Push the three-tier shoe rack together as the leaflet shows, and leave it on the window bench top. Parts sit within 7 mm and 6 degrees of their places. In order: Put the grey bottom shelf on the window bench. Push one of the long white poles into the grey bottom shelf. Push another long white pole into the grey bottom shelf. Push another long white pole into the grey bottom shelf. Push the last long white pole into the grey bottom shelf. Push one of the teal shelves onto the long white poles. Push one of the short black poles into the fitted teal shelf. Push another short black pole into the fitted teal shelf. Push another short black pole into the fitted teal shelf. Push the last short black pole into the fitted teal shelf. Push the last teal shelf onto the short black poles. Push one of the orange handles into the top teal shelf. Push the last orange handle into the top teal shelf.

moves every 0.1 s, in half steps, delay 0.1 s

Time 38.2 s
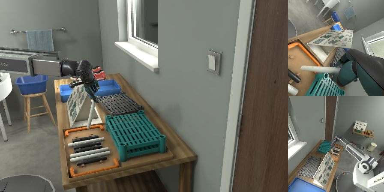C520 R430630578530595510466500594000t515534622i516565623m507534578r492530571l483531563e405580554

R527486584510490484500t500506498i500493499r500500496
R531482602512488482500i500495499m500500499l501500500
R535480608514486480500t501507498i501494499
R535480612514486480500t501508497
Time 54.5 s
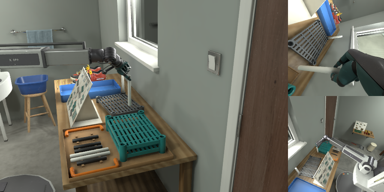C520 R476617626559580512479500598000t514534622i516564623m507533573r492529566l483530559e429574590

R563526599502500500500
R559528593502500500500
R549534573
R535540554502500500500
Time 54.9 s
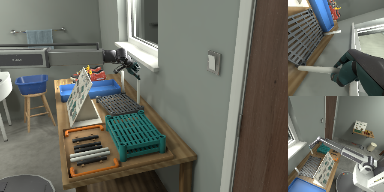C520 R489623647559580513480499598000t514534622i516564623m507533573r492529566l483530559e443579609

R518536528
R508526508
R502512500t502508498i500495499
R500504498t502506498i500497499m500500501r499500500l501501502
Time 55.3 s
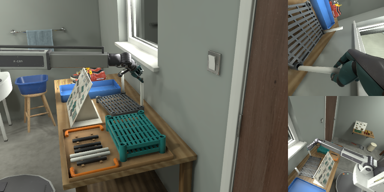C520 R493629653559580514480498598000t513534622i516564623m507533573r492529566l483530559e448585615

Rm500500503r499500502l501501503
Rt501506498l501501504
Ri500496499m500500503r500500502
hold
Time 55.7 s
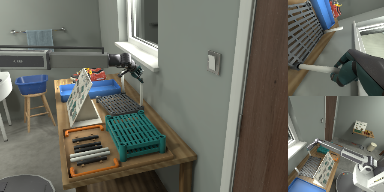C520 R493629653559580514480498598000t515534622i516565623m507533576r492529569l483531561e448586615

hold
hold
hold
hold
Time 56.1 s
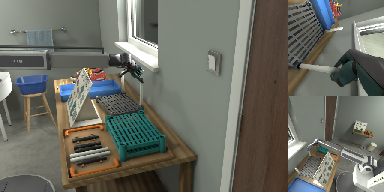C520 R493629653559580514480498598000t515535622i515566622m507533577r492529570l483531562e448586615

hold
R500500498
hold
hold
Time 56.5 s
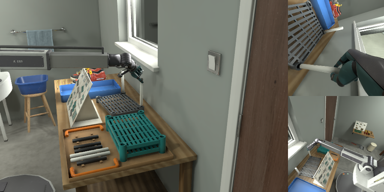C520 R493630653559580514480498598000t515535622i515566622m507533577r492529570l483531562e448586615

R504502498
R508506498
R506510498
R502512500
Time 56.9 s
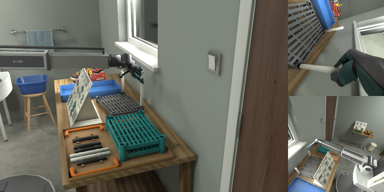C520 R493630652559580514479498598000t515535622i515566622m507533577r492529570l483531562e448586615

R500516500
R500518498
R502512498
Rt499505499i501494500m500500501r499500500l500500502
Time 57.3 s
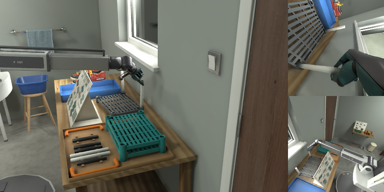C520 R493634652559580514480498598000t515535622i515566622m507533577r492529570l483531562e448589615

hold
hold
hold
hold
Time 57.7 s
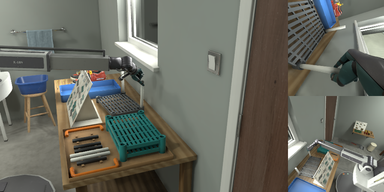C520 R494634652559580514480498598000t514534622i516565623m507533578r491529571l482531563e449590615

R496504498
R490508496t500505498i500497499
R490508496t500502500i500499500
R492508498t500499500i500501500r500500499l500500499
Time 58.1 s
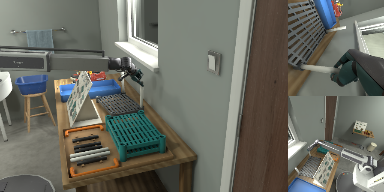C520 R493635652559580514480498598000t513534622i516565623m507533578r491529571l482531563e448591615

R496508498r500500499l500500499
R500506498t500499500i500501500r500500501l500500501
Rt500499500i500501500r500500501l500500501
Rt500497500i500503500
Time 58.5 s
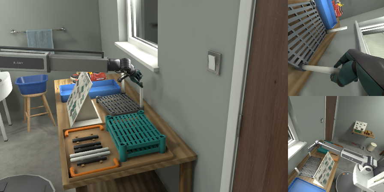C520 R492637652559580514480498598003t513532623i516566623m507533578r491529571l482531563e447592614

R500500500t501492499i500506500m500501503r500500502l501501502
Rt501493499m499502505r500501503
Ri499502500m499502506l501501502
Rm499502505r500501503l500501502
Rt501500500r500501503l500501502
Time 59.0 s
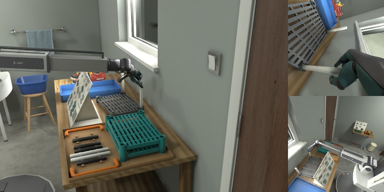C520 R491637652559580514480498598013t514525622i515571623m506535583r492530574l482532565e447592615

R500492498i500499500m500501502r500501503l500501502
R500480498l500500504
R496464494l500500504
R488450490504500500500i500497500m500500501r500500501
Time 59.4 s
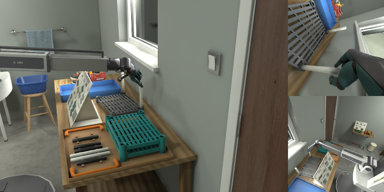C520 R491635652559580514480498598013t515525622i515570623m506536586r491531577l482532567e446590614

R472450472510500496500t500504500i500496500
R453462451514500494500t501505499i501492499
R445486427512498498500t500499500i500498500
R449510405508496502500t500501500
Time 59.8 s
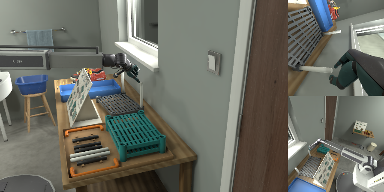C520 R485625646561577518480493598008t515528622i515566623m506536587r491531578l482532570e439584607

R455528393504496504500t500506499i501494499m500500499r500500498l501500500
R461538386498496508500t500499500i500501500r500500499
R465540384496496510500t500501500m500501500l500500501
R465542384496496510500m500500501
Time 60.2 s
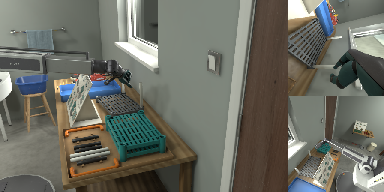C520 R476628628559577523477489597004t515530621i516562622m506536586r492531578l482532570e430588587

R463542384496496510500
R463542384496496510500
R462544382496496510500
R465544384494496510500
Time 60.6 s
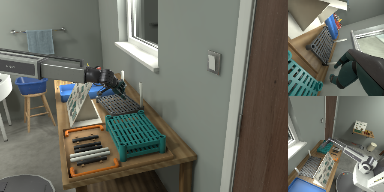C520 R466638601553582523475489596007t515529622i515566623m506536587r492531578l482532570e426594567

R467544386492496510500
R467548386490496512500
R467550388490494514500
R469550388488494514500
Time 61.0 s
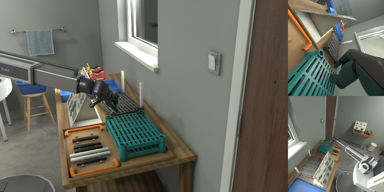C520 R459646579547586521473491596007t515529622i515566623m506536587r492531578l482532570e423600547

R471552388486494514500
R469552386486494514500
R471552392488494514500
R473554400488496514500
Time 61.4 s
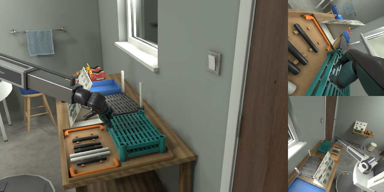C520 R451658552537592516469496595007t515529622i515566623m506536587r492531578l482532570e422607528

R479558420490496510500
R485560446492498508500
R494550472
R498536490
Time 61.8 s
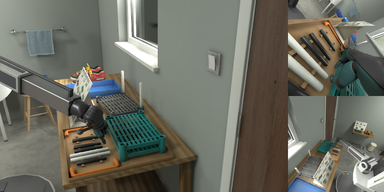C520 R446669536531594512467499594007t515529622i515566623m506536587r492531578l482532570e422615515

R500520500
R502508502
hold
hold
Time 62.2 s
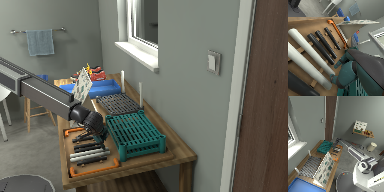C520 R445675534529595510467500594007t515529622i515566623m506536587r492531578l482532570e422620515

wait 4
R502500502
hold
hold
R502502502
R502506504
R502512504500498502500
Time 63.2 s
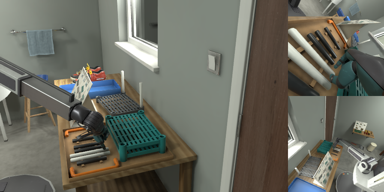C520 R445676534529595510467500594007t515529622i515566623m506536587r492531578l482532570e422620515

R500518502
R500520502500500500500
R500518500
R502512500
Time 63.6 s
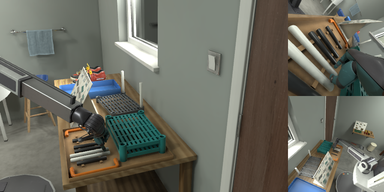C520 R445679534529595510466500594007t515529622i515566623m506536587r492531578l482532570e423623515

R502508500
Rt500499501
Rt500498501
Rt500499501i500501500
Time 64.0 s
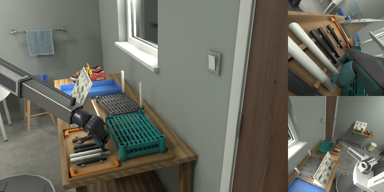C520 R445681534529595510466500594005t515531622i515566623m506536587r492531578l482532570e423624515

Rt500503501i500498500
Rt500504500
Rt500504500
Rt500501499i500501500
Rt501505498i501497499m500499498r500499498l501500499
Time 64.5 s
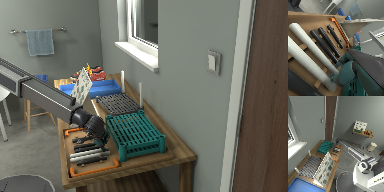C520 R445681534529595510466500594003t515532622i515565623m506536587r492531578l482532570e423624515

Rm500498496r500499496l501500497
R502494502t501505499i501496499m500498496l501499496
R500482502i500496500m500498496r500499496
R500462500m500499496r500499496l501500497
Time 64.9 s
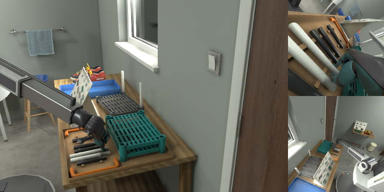C520 R445680534529595510466500594001t515534621i516565622m506535584r492531575l482532568e423624515

R502440500r500499496
R500424500m500500497l501500498
R500414502
R500414502
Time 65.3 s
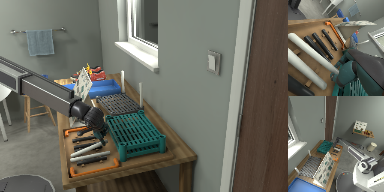C520 R445668534529595510466500594001t515534622i515565623m506534580r492530572l482531564e422613515

R502412502
R502412500
R502412500
R500416500
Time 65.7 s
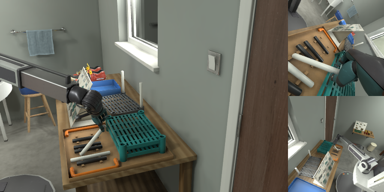C520 R445649534529595510466500594001t515534622i515565623m506534579r492529571l483531564e422596516

R500418500
R502436500
R502458502
R502480502
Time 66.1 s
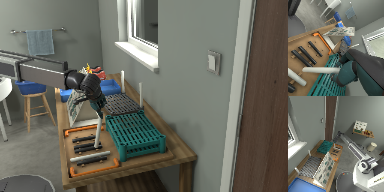C520 R445634534529595510466500594001t515534622i515565623m506534579r492529571l483531564e422582516

hold
hold
hold
hold
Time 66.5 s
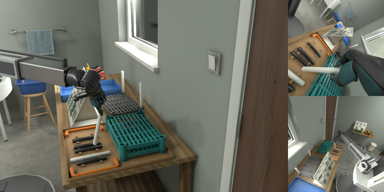C520 R445630534529595510466500594001t515534622i515565623m506534579r492529571l483531564e422580516

R498494518500506498500t500507498i501494499m500500498r500500497l501500499
R497486540500512498500i501493499m500499497l501500498
R493476572498522496500t500508498i501492499m501499496r500500496l501500497
R489470598496530494500t500507498i501494499m501499496r500500496
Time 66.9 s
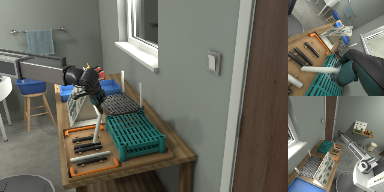C520 R445629537530595509469500595000t515534622i516565623m506534578r492529570l483531563e420579520

R485464616496536492500t501506498i501495499m500500498l501500500
R486462622496538490500t501508497
R488462626496538490500i500494499l501500501
R488466624498538492500t501509497m500500499r499500498l501500500
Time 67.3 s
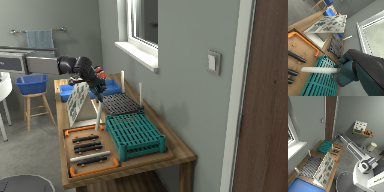C520 R443622558535594499492504600000t514533622i516564623m507533574r492529567l483531560e406572544

R490478624498538492500l501500499
R492486628498538492500r499500497
R492492630500538492500m500500499
R492498630500538494500
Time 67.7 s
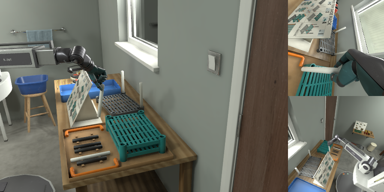C520 R440616588538591483525507597000t515534622i515564622m507533574r492529567l483531559e393568572

R492500630500538494500
R492500630498536494500
R490500632498536494500
R486502630500536494500
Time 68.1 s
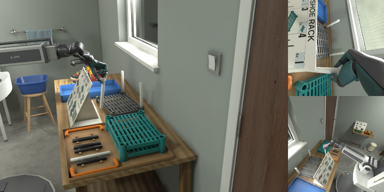C520 R438615615535589471551507586000t515534622i515564622m507533573r492529566l483531559e384568600

R478508624500536494500
R470510622500538494500
R464512620500538494500
R462514621502538494500
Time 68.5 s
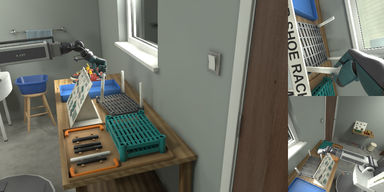C520 R433616639531587462570506571000t515534622i515564622m507533573r492529566l483531559e377570630

R462514619502538496500
R462514619500538496500
R462512619500538496500
R462514619500538496500
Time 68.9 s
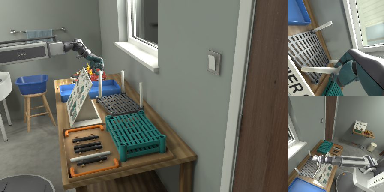C520 R423619668522586453589502545000t515534622i515564622m507533573r492529566l483531559e370574660

R461516617500536496500
R463516610500536496500
R469524590502530498500
R479532564502520500500
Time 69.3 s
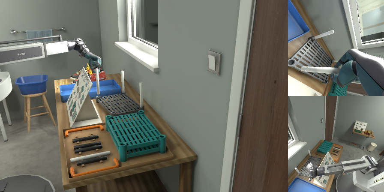C520 R414622693511585448598498519000t515534622i515564622m507533573r492529566l483531559e366578691

R490532534500512500500
R498524512
R502514500
Rt501506498i501496499m500500501r500500499l501500501
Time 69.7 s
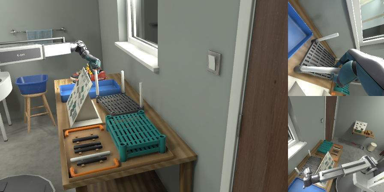C520 R411628702507585447600497509000t515534622i515564622m507533573r492529566l483531559e366583703

Rt501505499i501497500m500500502r500500501l501500503
Rm500500503r500500502
Rm500500503r500501502l501501504
Ri500497499m500500503r499501501
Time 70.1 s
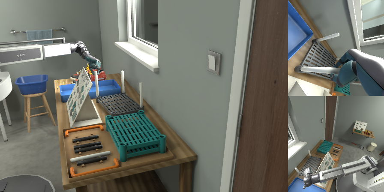C520 R411629702507585448600498509000t515533622i516564623m507533575r492529568l483530560e366584702

hold
hold
hold
hold
